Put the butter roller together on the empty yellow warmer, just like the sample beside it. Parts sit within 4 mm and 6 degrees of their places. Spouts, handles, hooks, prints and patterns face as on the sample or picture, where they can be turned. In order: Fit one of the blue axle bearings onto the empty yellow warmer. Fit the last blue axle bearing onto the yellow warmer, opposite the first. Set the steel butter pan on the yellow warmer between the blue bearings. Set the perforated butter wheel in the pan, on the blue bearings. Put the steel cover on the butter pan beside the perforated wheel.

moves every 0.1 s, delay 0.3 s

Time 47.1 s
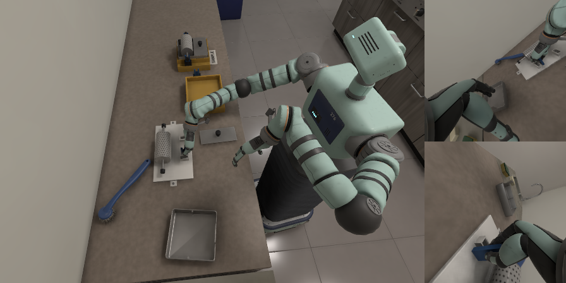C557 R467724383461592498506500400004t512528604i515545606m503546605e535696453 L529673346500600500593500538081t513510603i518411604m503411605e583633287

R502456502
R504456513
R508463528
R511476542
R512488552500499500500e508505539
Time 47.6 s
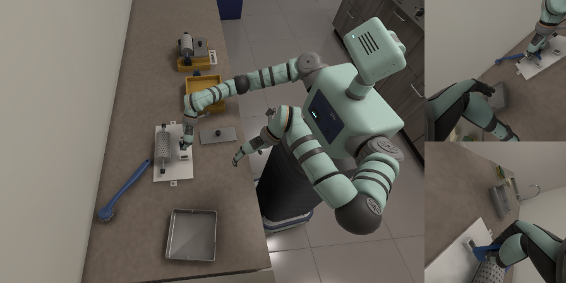C557 R467711383461592498506500400004t512528604i514545606m503546605e532690454 L529673346500600500593500538081t513510603i518411604m503411605e583633287

R513495555
R513498555501499499500
R513499554501499499500
R513498554500499499500
R513498554500499499500
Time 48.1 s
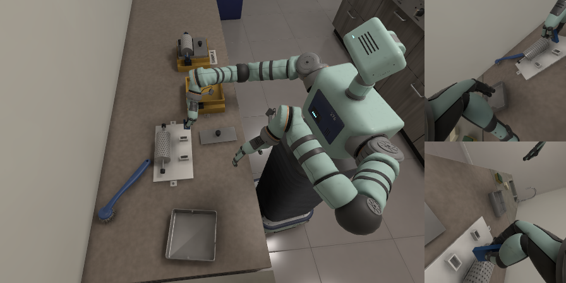C557 R473699409460592497506500400004t512528604i514545606m503546605e537689478 L529673346500600500593500538081t513510603i518411604m503411605e583633287

R514499554i502484493m501496498
R513503551501499500500e523502530
R512508547e522505524
R508516533500499499500
R504522516i501485494
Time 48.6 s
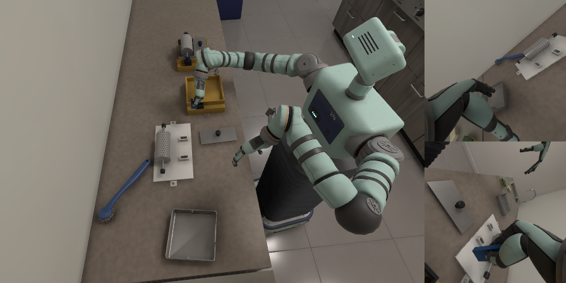C557 R479699435461592497508500400004t512528604i515544606m503546605e546688496 L529673346500600500593500538081t513510603i518411604m503411605e583633287

R502518504
hold
Rt502518494i502483493
hold
R502498500i501485494m500496499
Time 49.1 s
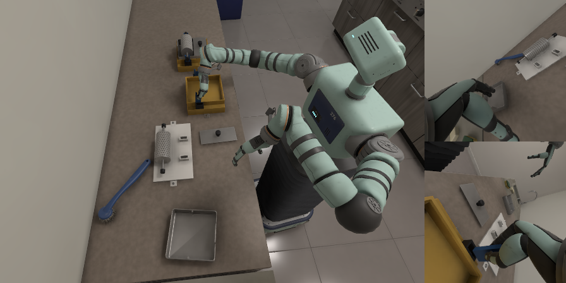C557 R483707450462592496509499400004t512528604i514545606m504545604e555693503 L529673347500600499593500538081t513510603i518411604m503411605e583633287

Ri498489495
hold
R501499499496500500500t504520493m500494497
R502499498494499500500
R502501498495499500500
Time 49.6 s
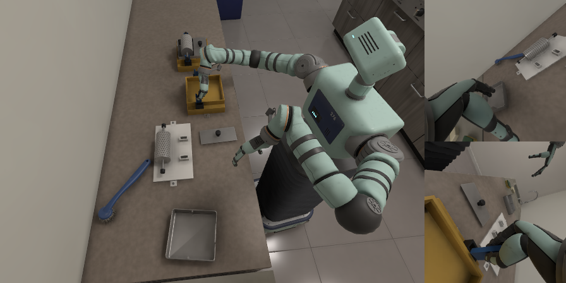C557 R483708450462592496509500400005t511527605i518543606m504547606e555693503 L529673347500600499593500538081t513510603i518411604m503411605e583633287

R502504498497500500500i499486494
R502504499498500500500
R502504499498500500500
R501504499498500500500
R501505499498499500500
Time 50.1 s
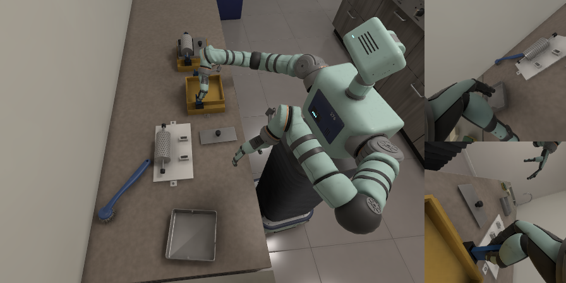C557 R483709449462592489510492401004t511528605i517544606m504546605e556696503 L529673347500600499593500538081t513510603i518411604m503411605e583633287

R500506499
R501504499
R501504499
R502504499
R502504498500500500500
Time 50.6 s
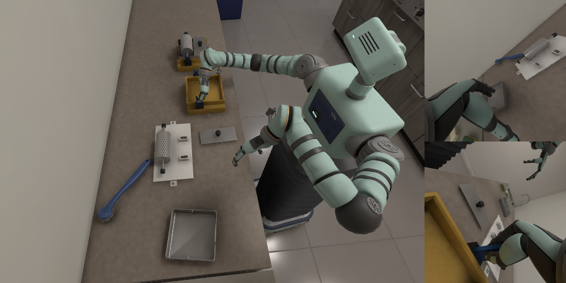C557 R483712449462591486511489401004t512528605i517544606m504546605e558699502 L529673347500600499593500538081t513510603i518411604m503411605e583633287

R501504498t504519493
R501504499
hold
hold
Rt503518494i499487495m500496498
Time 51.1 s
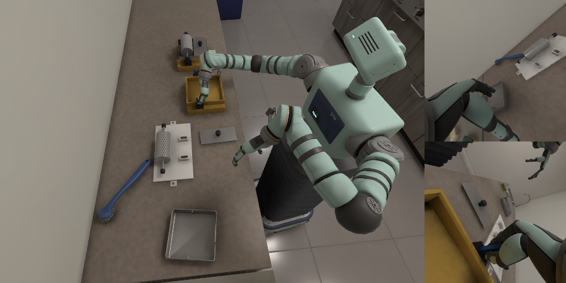C557 R483716449462591486511489401004t513528605i517544606m504546605e558701502 L529673347500600499593500538081t513510603i518411604m503411605e583633287

Rt501509498i500493498m500498499
R501499499t500499500i501500500m501500500
Ri500501500m500501500
Rt500499500i499502500m500502500
Rt500499500i500505501m500503500
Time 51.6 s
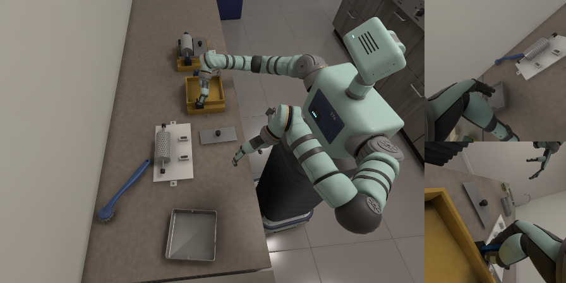C557 R483716449462591486511489401005t513527605i518545606m504546605e559701502 L529673347500600499593500538081t513510603i518411604m503411605e583633287

Rt500498499i500506500m500504500
R501499499t501492499i500516498m500509500
Rt501487499i500519498m500514500
Rt500490500i500512498
Rt500496500i500507499
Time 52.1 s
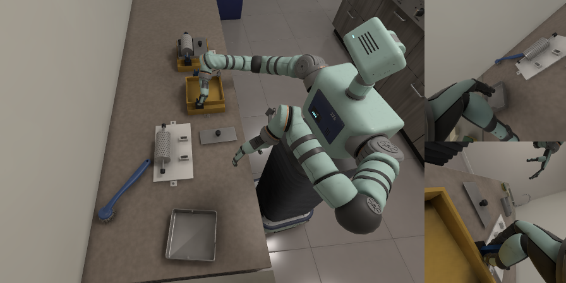C557 R483716449462592486511489401015t512523604i517550607m504552605e558701502 L529673346500600499593500538081t513510603i518411604m503411605e583633287

Rt500501500i500502500m499502500
hold
hold
hold
R501497500
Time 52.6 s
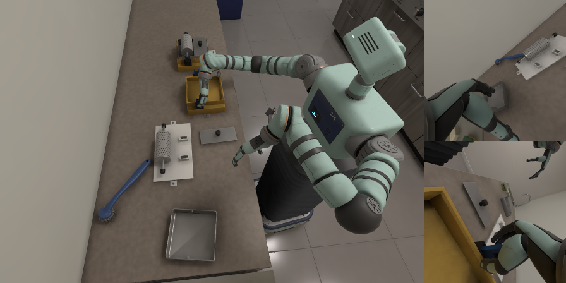C557 R483716449462591486511489401035t513515604i517563605m503563605e558701502 L529673346500600499593500538081t513510603i518411604m503411605e583633287

hold
R502490499
R502480499
R502470499
R502462499
R501462499
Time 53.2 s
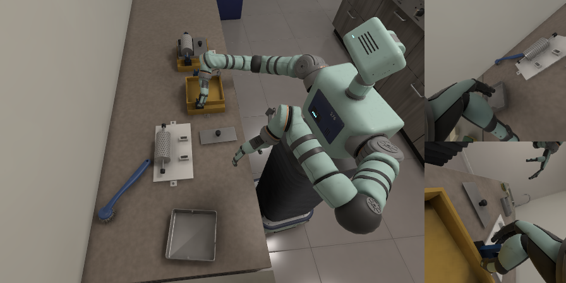C557 R483715449462591486511489401035t513515604i517563605m503563605e558700502 L529673347500600499593500538081t513510603i518411604m503411605e583633287

R501469499
R501480499
hold
R502497500
hold
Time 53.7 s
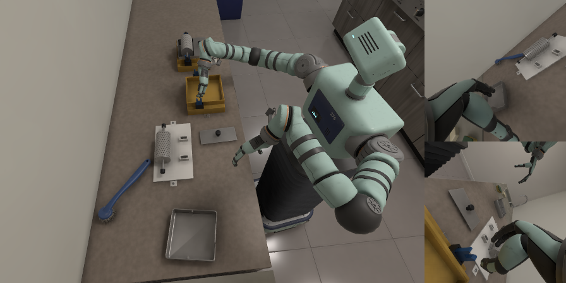C557 R483698449462592486511489401035t513515604i517563605m503563605e554690504 L529673346500600499593500538081t513510603i518411604m503411605e583633287

hold
hold
hold
R502499498
hold
hold
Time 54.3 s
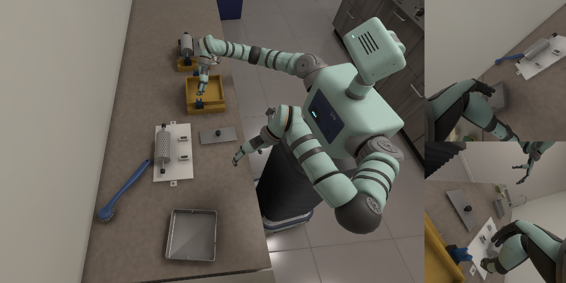C557 R483696449462591486511489401035t513515604i517563605m503563605e554688504 L529673347500600499593500538081t513510603i518411604m503411605e583633287

R501498499
B501501504
B502506513
B503512526
B505518540
B507524551
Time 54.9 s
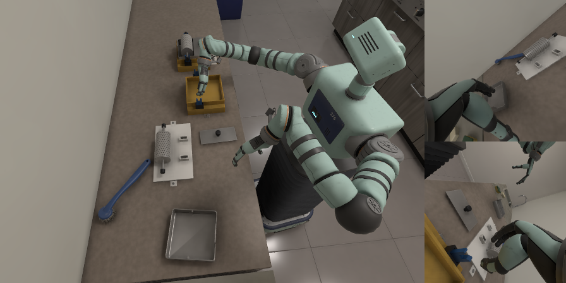C557 R482696448462591485512489401035t513515604i517563605m503563605e552688502 L529673346500600499592500539081t513510603i518411604m503411605e584633285

B508529560
B509532567
B509533572
B509534574
B508534573
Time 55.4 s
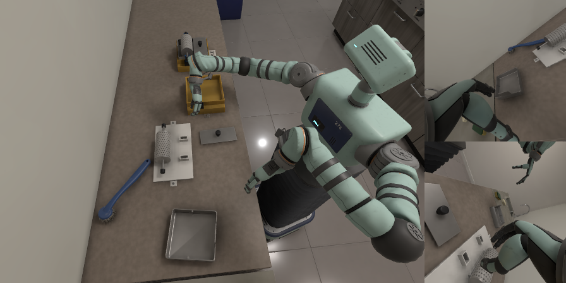C557 R476696407466592479529489405035t513515604i517563605m503563605e532688470 L540673315501600500584500555081t513510603i518411604m503411605e609634265

B508532569
B508530563
B507526556
B506521546
B505515534
